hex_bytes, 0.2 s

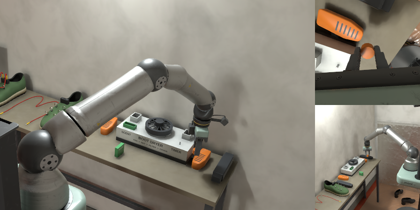R 242 868 1307, 0 100 0, 4 0 -100, 28. Base. Camera 975, 5 46 89, 100 -10 0

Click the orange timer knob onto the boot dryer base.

78D7357AC7FB80151DFFF800800800
